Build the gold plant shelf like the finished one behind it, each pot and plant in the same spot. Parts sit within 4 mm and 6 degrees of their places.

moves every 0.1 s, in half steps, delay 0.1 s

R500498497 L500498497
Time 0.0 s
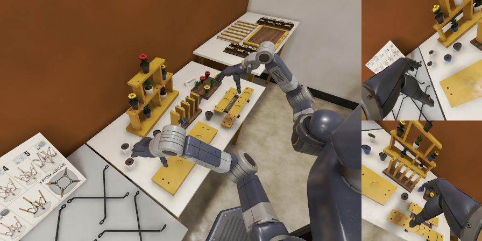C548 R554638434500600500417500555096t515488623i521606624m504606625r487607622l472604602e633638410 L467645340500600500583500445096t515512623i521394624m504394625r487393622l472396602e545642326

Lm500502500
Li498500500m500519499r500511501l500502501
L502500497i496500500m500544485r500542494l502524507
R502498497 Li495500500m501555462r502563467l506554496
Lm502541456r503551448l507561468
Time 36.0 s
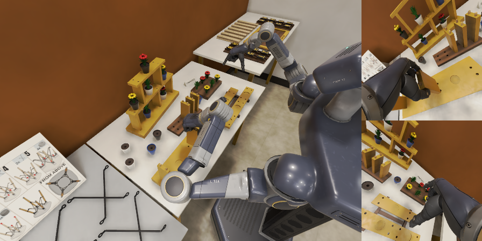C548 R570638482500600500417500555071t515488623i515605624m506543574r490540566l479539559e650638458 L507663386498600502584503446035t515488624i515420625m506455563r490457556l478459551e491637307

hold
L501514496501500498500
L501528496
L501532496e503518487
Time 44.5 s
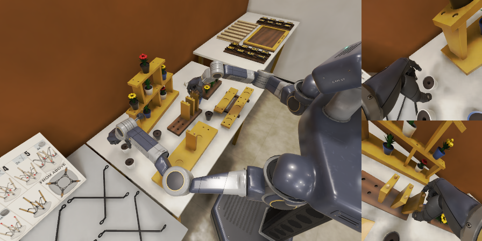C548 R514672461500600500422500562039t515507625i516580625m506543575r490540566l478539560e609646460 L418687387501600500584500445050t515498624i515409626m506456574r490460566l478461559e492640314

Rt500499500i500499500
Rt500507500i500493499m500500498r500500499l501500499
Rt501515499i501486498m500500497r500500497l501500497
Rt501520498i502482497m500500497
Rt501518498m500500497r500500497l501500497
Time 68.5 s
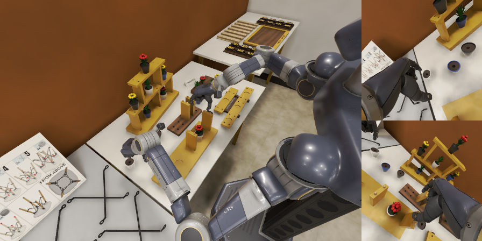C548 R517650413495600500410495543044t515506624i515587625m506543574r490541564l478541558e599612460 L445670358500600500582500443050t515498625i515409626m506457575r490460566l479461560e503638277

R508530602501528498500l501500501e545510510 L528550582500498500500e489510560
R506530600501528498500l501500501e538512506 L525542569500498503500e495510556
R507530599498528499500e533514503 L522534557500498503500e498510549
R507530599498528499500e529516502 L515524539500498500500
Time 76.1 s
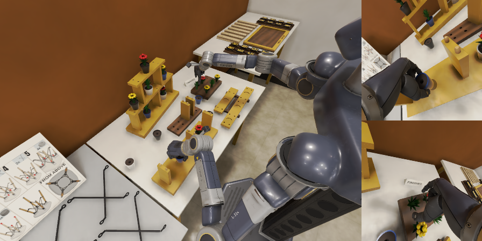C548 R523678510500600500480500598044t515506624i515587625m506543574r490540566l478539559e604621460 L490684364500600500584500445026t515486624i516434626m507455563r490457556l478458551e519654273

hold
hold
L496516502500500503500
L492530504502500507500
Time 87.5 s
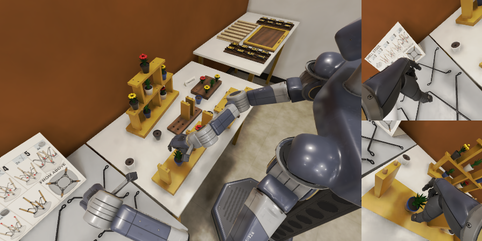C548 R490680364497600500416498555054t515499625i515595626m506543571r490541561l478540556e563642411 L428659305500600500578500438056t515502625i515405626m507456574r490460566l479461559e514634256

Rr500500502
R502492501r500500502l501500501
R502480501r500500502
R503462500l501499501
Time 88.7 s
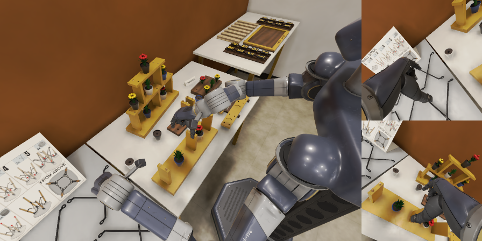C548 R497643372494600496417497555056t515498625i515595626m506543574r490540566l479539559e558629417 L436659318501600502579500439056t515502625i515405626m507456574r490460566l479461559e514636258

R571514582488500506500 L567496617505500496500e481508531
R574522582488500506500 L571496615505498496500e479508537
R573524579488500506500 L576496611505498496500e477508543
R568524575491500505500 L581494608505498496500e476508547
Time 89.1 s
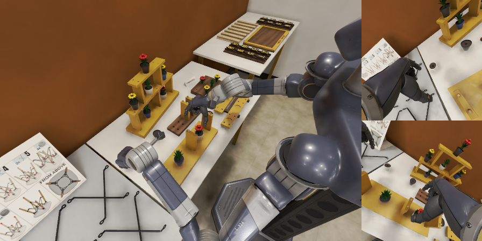C548 R512646390489599487417498555056t515498625i515595626m506543574r490540566l479539559e574640432 L450658344503600505580501439056t515502625i515405626m507456574r490460566l479461559e510638265

R565524573491500505500 L588494603504498495500e477508550
R562522570489500504500 L591494598505498496500e479506554
R560522566489500504500 L597496594505498496500e479506557
R557520564492500504500 L598498593505500496500e477504566
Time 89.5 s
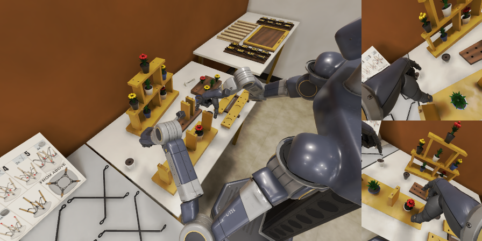C548 R525651405485597479417499555056t515498625i515595626m506543574r490540566l479539559e597652439 L469657366506599509580500441056t515502625i515405626m507456574r490460566l479461559e506640275

R554520561492502504500 L599496591505500496500e479502577
R552518560491502505500 L600496590505498496500e481498584
R555518560492500507500 L601496588505498496500e485496592
R557520561494500505500 L603496586505498496500e489494597
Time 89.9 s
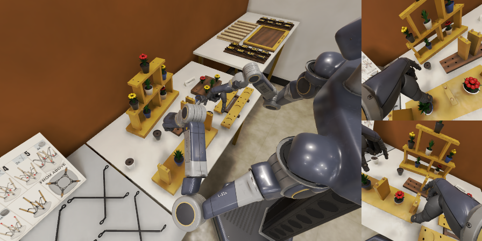C548 R535655417481595473417499556056t515498625i515595626m506543574r490540566l479539559e619662434 L489657384508599512581500441056t515502625i515405626m507456574r490460566l479461559e501640291

R557522564493500502500 L606496582504498495500e496492600
R559522568493500502500 L611496575504498495500e506492603
R564522572493500502500 L615496570505500496500e516494603
R568524575495500504500 L617496565505500496500e525494602
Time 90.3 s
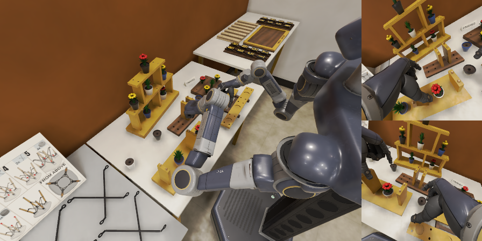C548 R549660433478592467417500556056t515498625i515595626m506543574r490540566l479539559e634669422 L515656404511598515582500442056t515502625i515405626m507456574r490460566l479461559e500639313

R573526582496500502500 L618496560505498496500e533490601
R580528589 L619498556e543490598
R585530596500500500500 L617506555504500498500e552492593
R589532598 L611520552505500496500e558500579
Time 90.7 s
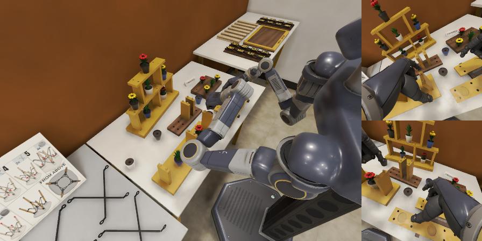C548 R566666452476591465417500556056t515498625i515595626m506543574r490540566l479539559e641670414 L541656418513597519582500443056t515502625i515405626m507456574r490460566l479461559e508637336

R590532599 L594550545e556514555
R589532598 L573582533504498498500e548530527
R582530593 L542608517e532544494
R579528588 L515614504e518548476
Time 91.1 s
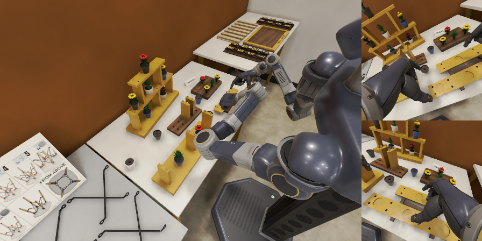C548 R585674474476590464417500556056t515498625i515595626m506543574r490540566l479539559e648667418 L560669428514597521583500444056t515502625i515405626m507456574r490460566l479461559e519639349

R573524582 L502596497e511538473
R568524575 L501568496e507526480
R564522572 L500540497
R560522566 L500518497
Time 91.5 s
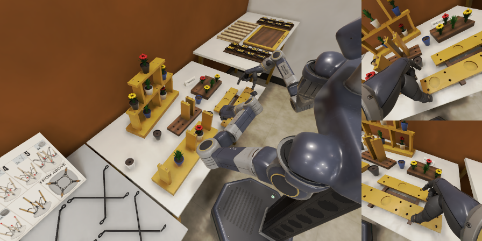C548 R601679492476590465417500556056t515498625i515595626m506543574r490540566l479539559e653660426 L561688428514597521583500444056t515502625i515405626m507456574r490460566l479461559e523648344

R557520564 L500506497
R550520553
R535524537
R520530520
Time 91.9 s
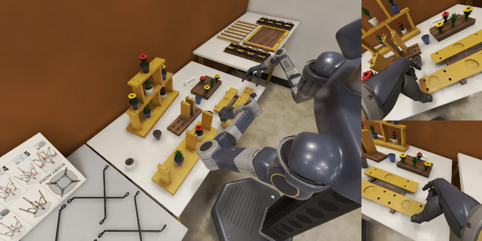C548 R613684506476590465417500556056t515498625i515595626m506543574r490540566l479539559e654652435 L561690428514597521583500444056t515502625i515405626m507456574r490460566l479461559e523649343

R508530506
R501524498
R501512496
hold
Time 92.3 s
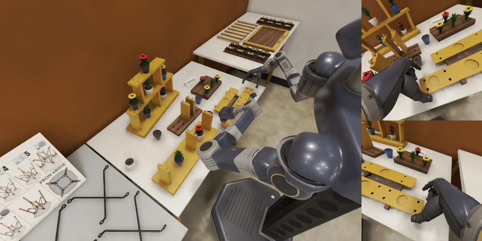C548 R614690507476591465417500556056t515498625i515595626m506543574r490540566l479539559e653651437 L561690428514597521583500444056t515502625i515405626m507456574r490460566l479461559e523649343

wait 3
R500498497 L500498497
R498498496 L496498495
hold
hold
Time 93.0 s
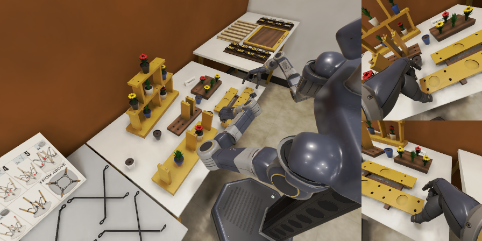C548 R614691507476591465417500556056t515498625i515595626m506543574r490540566l479539559e653651437 L560690428514597522583500444056t515502625i515405626m507456574r490460566l479461559e523649343

R500496497
hold
R501502496t500503500i501496500 L502504497t500497500i500503500
R503516492500502500500 L502518494500502500500
R506526492t500503500i500497500 L502530494t500497500i500503500
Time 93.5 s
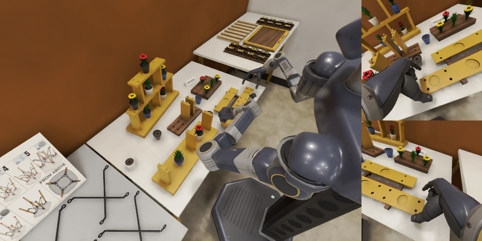C548 R614691507476591465417500556053t515500625i515593626m506543574r490540566l479539559e653652437 L560691427514597521583500444054t515501625i515407626m507456574r490460566l479461559e523649343

R504530495t500503500i500496500 L501536496t500497500i500503500
R501530496t500503500 L502534497i500503500
R500524497t500503500i500497500 L500524497t500497500i500503500
R501514498t500503500i500497500 L501514498i500503500e500500500
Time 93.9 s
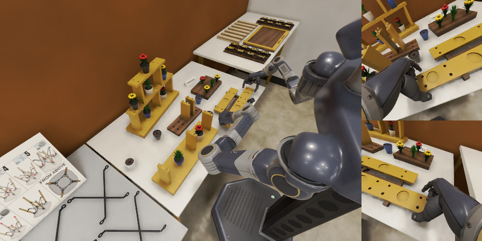C548 R615698506476590465418500557047t515504625i515588626m506543574r490540566l479539559e652653435 L561698427515597521582500443049t515497625i515410626m507456574r490460566l479461559e524652341

Rt500503500i500496500 L500506497t500497500i500503500e498496503
Rt500503500 Li500503500
Rt500503500i500496500 Lt500497500i500503500
Rt500503500i500496500 Li500503500
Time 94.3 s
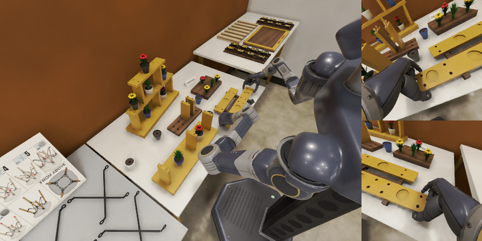C548 R615699506476591465418500557042t515507625i515585626m506543574r490540566l479539559e652654435 L561700427515597521582500443044t515494625i515414626m507456574r490460566l479461559e524652340

Ri500496500 Lt500497500i500503500
Rt500503500i500496500 Li500504500
Ri500495500 Lt500498500
Rt500498500i500500499 Lt500497500i500504500
Rt500503500i500496500 Li500505500
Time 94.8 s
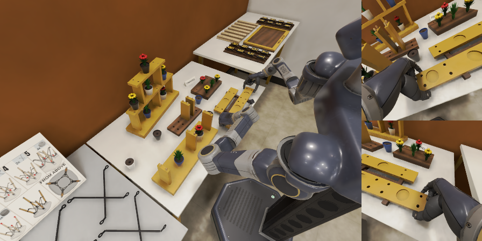C548 R615699506476591465418500557037t515509625i515580626m506543574r490540566l479539559e652654435 L560700427515597521582500443038t515491625i515419626m507456574r490460566l479461559e524652340

Rt500508499i500492499m500500497r500500498l500500498 Li500500499
Rt500512499i501489499r500500497 Li500503500
Rm500500497l501500497 Lt500493499i500507499m500500497r500500498l500499498
Rt500513499i501487498m500500497r500500497 Lt501490499i501512499r500500497l501500497
Rm500500497r500500497l501501498 Lm500500497l501500497
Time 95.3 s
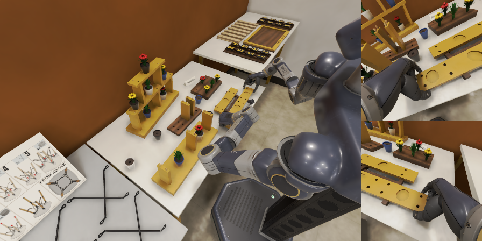C548 R615699506476591465418500557035t515510624i515578625m506543571r490540563l479539557e652654435 L561700427515597521582500443037t515490625i515420626m507456574r490460565l479461559e524652340

Rm500500497l500500498 Lt500487499i501513498m500500497r500500497l501500497
Rm500500497r500500497l500500498 Lm500500497r500500497
Lm500500497l500500498
R500494497t501513499m500500497r500501497l500501498 L501494498m500500497r500500497l500500498
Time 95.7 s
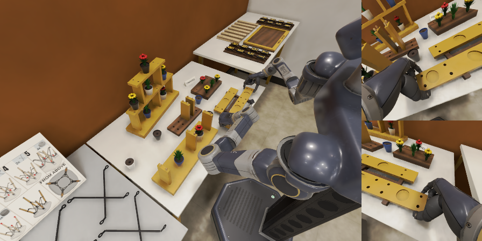C548 R615699506476591465418500557035t515510624i515578625m506543567r490540560l479539555e652654435 L561700427515597521582500443035t515490624i515422625m507456569r490460561l479461555e524652340

R500480497e509494502 L500480497
R501460498e513490503 L500462497m500500497r500499497l500499498
R501438498m500501498r499501499l500501498e512488504 L500440497
R501420498e512484507 L500422497m500500497
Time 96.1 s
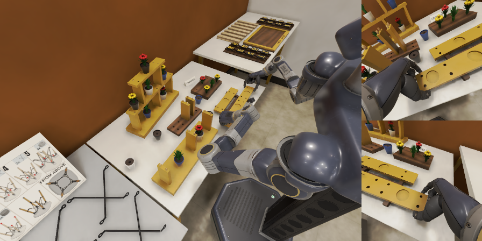C548 R615696506476591465418500557035t515510624i515578625m506543564r491541557l479540553e654653435 L561696427515597521582500443035t515490624i515422625m507456566r490460558l479461553e523651341

R502408497e514478511 L500410497m500499498r500499499l500499499
R500402497m500501500r500501499e513474515 L500404497
R496402495e511472519 L498402496
R490404490e509474517 L490404490m500499499r499499499l500499499
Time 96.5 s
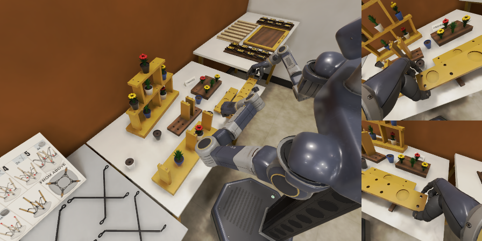C548 R615677506476591465418500557036t515510624i515578625m506545563r490542557l478541551e657649437 L560677427514597521582500443036t515490624i515422625m507456563r490458557l478459551e521644346

R475412476 L474414475
R458426460 L456430459
R440450447 L440452447e457492457
R432474438 L431474439e453502439
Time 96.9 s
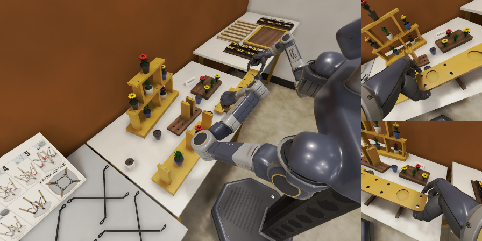C548 R609659502476591465418500557036t515510624i515578625m506545563r490542556l478541551e658646439 L555659422514597521582500443036t515490624i515422625m507455562r490458556l478458551e516638346

R429490435 L427490437e457512424
R428496437 L429498435e463516416
R426498436 L429498435e470516414
R427500434499502502500 L426498436e475516408
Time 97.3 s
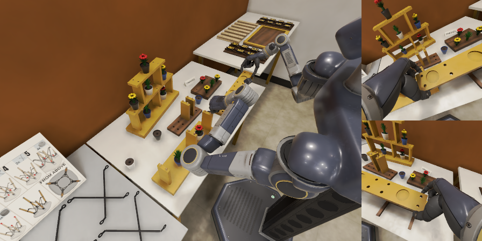C548 R596655490476591465418500557036t515510624i515578625m506545563r490542556l478541551e654652435 L541656411515597522582500443036t515490624i515422625m507455562r490458556l478458551e507640330

R427500434 L426500436e482514405
R426498436 L427500434e490514404
R426498436 L429498435e497512405
R429498435 L427498437e506510406
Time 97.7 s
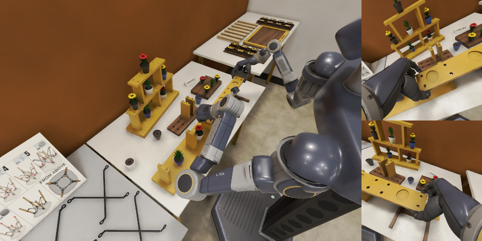C548 R578655474476591465418500557036t515510624i515578625m506545563r490542556l478541551e649658432 L523656395515597521582500443036t515490624i515422625m507455562r490458556l478458551e503644309

R429498435500500500500 L426498436e512510409
R429498435 L427498434e519510413
R429498435 L426498436e522508421
R429498435 L427498437e525504428
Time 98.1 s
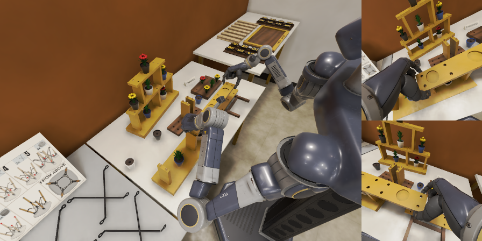C548 R562655461476591465418500557036t515510624i515578625m506545563r490542556l478541551e643661431 L507656381515597521582500443036t515490624i515422625m507455562r490458556l478458551e505646289

R429498435 L429498435e526502434
R429498435 L429498435500502500500e527500442
R429498435 L426498436e525498451
R427498437 L427498437500500500500e520496457
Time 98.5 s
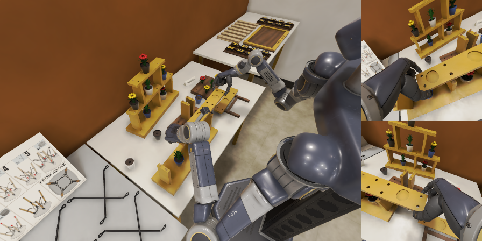C548 R545655447476591465418500557036t515510624i515578625m506545563r490542556l478541551e635662433 L491656368515597521582500443036t514490624i515422625m507455562r490458556l478458551e511647274

R429498438 L427500437e518494463
R432498440 L431500439e513492470
R440498447 L439498445e510492477
R451498455 L451498455e505492484
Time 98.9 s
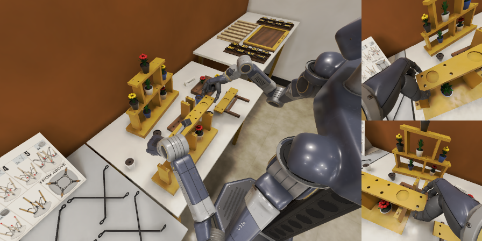C548 R529655433476591465418500557036t515510624i515578625m506545563r490542556l478541551e624659438 L474656354515597521582500442036t514490624i515422625m507455562r490458556l478458551e516646265

R467498467 L466496469
R482498481 L480496480
R493498492
L501498498
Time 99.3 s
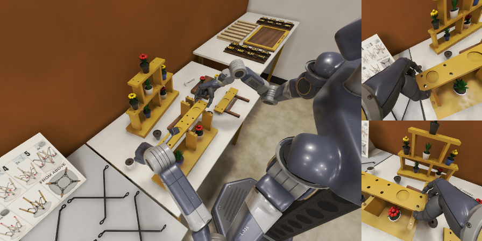C548 R521655425476591465418500557036t515510624i515578625m506545563r490542556l478541551e616658440 L466656347515597521582500442036t514490624i515422625m507455562r490458556l478458551e517645263

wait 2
Rt500513499r500501500
hold
R504498501500502500500 L503498502
R505500504
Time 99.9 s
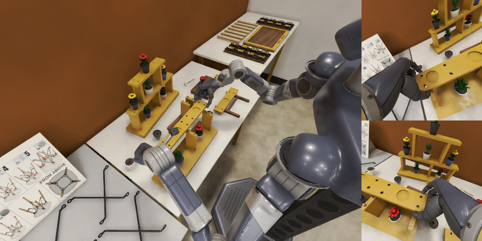C548 R520655425476591465418500557036t515510624i515578625m506545563r490543556l478541551e616658439 L465656346515597521582500443036t514490624i515422625m507455562r490458556l478458551e517645263

hold
R503498500
hold
hold
R509502495 L509500495
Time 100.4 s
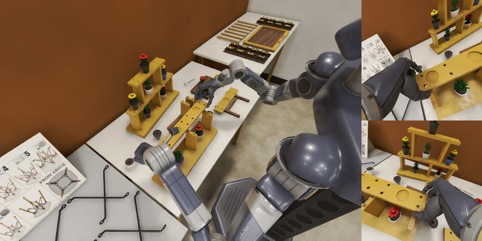C548 R521655426476591465419500558036t515510624i515578625m506545563r490543556l478541551e616658439 L466656347515597521582500443036t514490624i515422625m507455562r490458556l478458551e516645263

R520506487 L520506487
R529508482 L529508479
R535510477 L534510476
R531512479e525518477 L531512479
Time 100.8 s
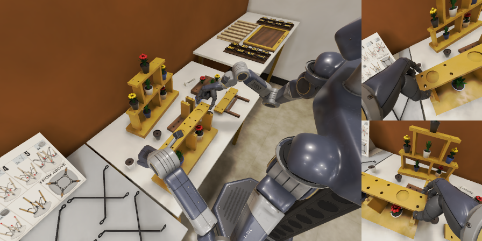C548 R525657423475591465419500558036t515510624i515578625m506545563r490543556l478541551e619660437 L470658344515597521582500443036t514490624i515422625m507455562r490458556l478458551e520647261

R524514485e522514481 L524512485
R513512493 L513510493
R507508498 L505510496
R503506500 L501508498
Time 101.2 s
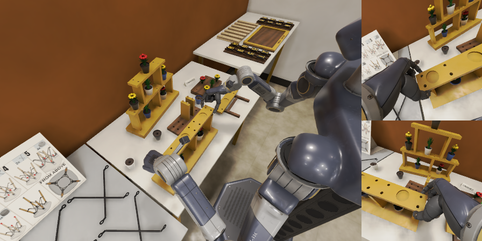C548 R529660420475591465419500558036t515510624i515578625m506545563r490543556l478541551e623664432 L474660341515597521582500443036t514490624i515422625m507455562r490458556l478458551e526651260

R502508501 L501506498
R502508501 L503506500
R503510500 L503508500
R503512500 L501510498
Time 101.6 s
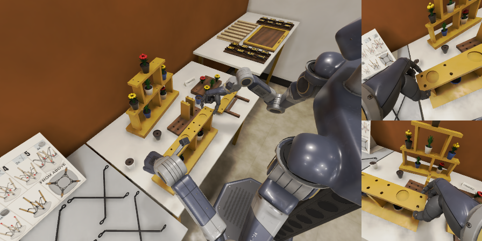C548 R529662420475591465419500558036t515510624i515578625m506545563r490543556l478541551e624665430 L474663341515597521582500443036t514490624i515422625m507455562r490458556l478458551e527652260

R503512500 L501512498
R503506500 L503508500
R503502500
hold
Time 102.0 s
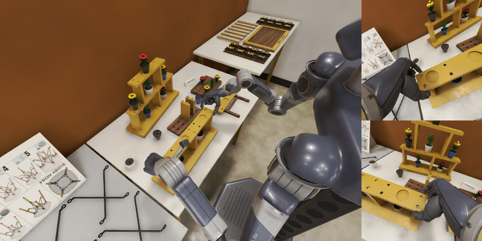C548 R529664420475591466419500558036t515510624i515578625m506545563r490543556l478541551e625666428 L474665341515597521582500443036t514490624i515422625m507455562r490458556l478458551e529653260

hold
Le496494495
Le493480482
Le489464469
Le486452462
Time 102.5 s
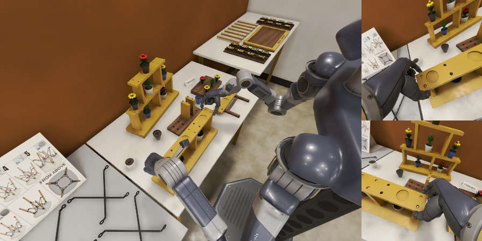C548 R529664420475591465419500558036t515510624i515578625m506545563r490543556l478541551e625666428 L474665341515597521582500443036t514490624i515422625m507455562r490458556l478458551e528651258

Le484446462
Le484442465
Le488450473
hold
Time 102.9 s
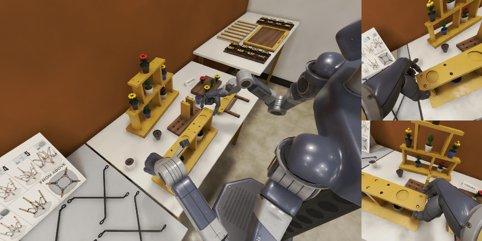C548 R529664420475591465419500558036t515510624i515578625m506545563r490543556l478541551e625666428 L474665341515597521582500443036t514490624i515422625m507455562r490458556l478458551e525640250

hold
R503498500
hold
hold
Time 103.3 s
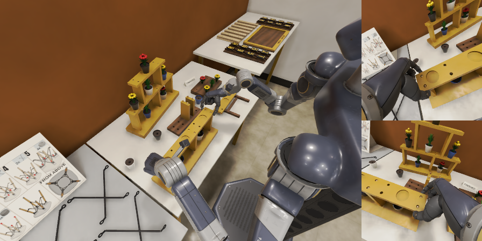C548 R529664420475591465419500558036t515510624i515578625m506545563r490543556l478541551e625666428 L474665341515597521582500443036t514490624i515422625m507455562r490458556l478458551e525637249

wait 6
Rt500507500i500493500 Lt501493500i501507500
R503502500t500501500i500499500 Lt500499500i500501500
Rt500499500i500501500 Lt500501500i500499500
Rt500497500i500502500 Lt500503500i500498500
Rt500496500i500503500 Lt500504500i500497500
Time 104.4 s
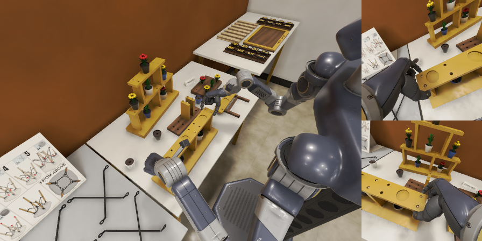C548 R529664420475591465419500558038t515509624i515580625m506545563r490543556l478541551e625666428 L474665341515597521582500443039t515491624i515420625m507455562r490458556l478458551e525637249

R500500500t500493500i500509500m500499502r500499502l500499501 Lt500507500i500491500m500501502r500501502l500501501
Rt500493500i500512500m500499505l500499503 Lt500510500i500487500m500501506r500501504l500502504
Rt500496500i500509500m500500506r500498506l501497504 Lt501506500l501503504
Rm500500506r500499504l501499505 Lm500500506r500501506l501501505
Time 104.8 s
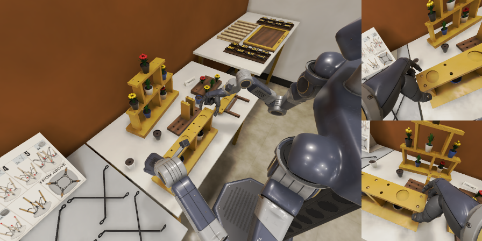C548 R529664420476591465419500558050t515502625i515590626m506544566r490542558l478540553e625666428 L474665341515597521582500443053t514500625i515409625m507456566r490459559l478460553e525637249

Rm500500506 Lm500500506
Rm500499505r500500502l500500502 Lm500501505r500501505l501500502
R503498500r500500502l500500502 Lr500500502l500500502
R503492500r500500502 L500492500m500500502r500500502
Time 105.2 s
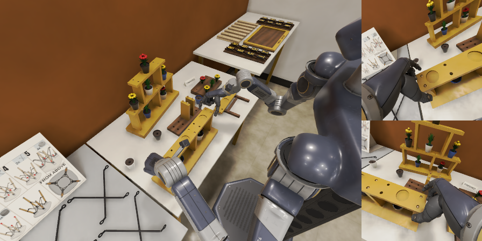C548 R529664420476591465419500558052t515501624i515592626m506544574r490541563l479539557e625666428 L474665341515597521582500443054t515501625i515406625m507456573r490460565l479461557e525637249

R503482500r500500502l500500502 L500478500l500500502
R503466500r500500502 L503460502
R505448504 L507442510
R515446519504498498500r500499501 L512442530499502502500
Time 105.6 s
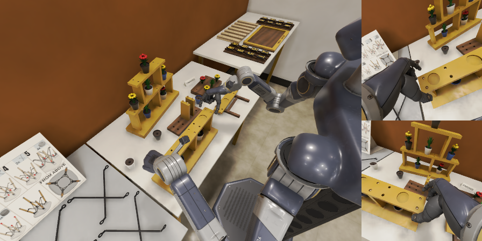C548 R529659420475591465419500558051t515501624i515592626m506543574r490541565l478539559e623665431 L474659341515597521582500443054t515501625i515406625m507456574r490460566l478461559e523635249

R533464548509496495500 L519464560496502502500e443466532
R546484571513496493500 L525486582495500504500e434468550
R550500579513496493500 L530496589495500504500
R553508579513496493500e546490505 L532500590496502505500
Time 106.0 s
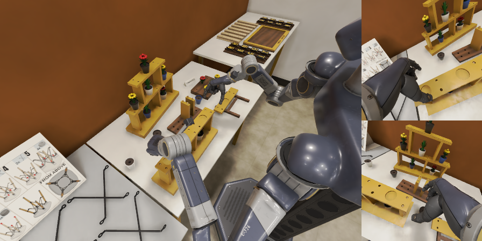C548 R537652432480594472417499556051t515501624i515592626m506543574r490540566l478539559e624659438 L478652355514597518581499442054t515501625i515406625m507456574r490460566l478461559e511628255

R553508576515496491500 L529502588496502505500
R553508576515494491500 L527502583495500504500
R552508577513494490500 L528502582495500504500e456480587
R552508577513496493500 L528502582496500505500e463480588
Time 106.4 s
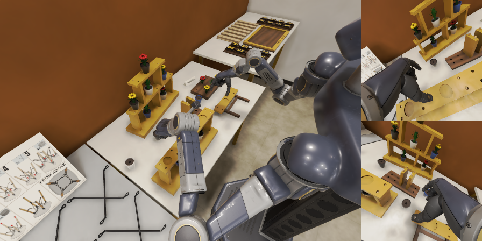C548 R548655449487597481415499553051t515501624i515592626m506543574r490540566l478539559e634657439 L484653374511598514581499441054t515501625i515406625m507456574r490460566l478461559e499625273

R552508577513496493500 L527500584498500503500e471484591
R552510577515496491500 L527500584498502503500e478486594
R552510577515496491500 L527502584496502505500e486484597
R550508573515496491500 L529504583495500504500e491482597
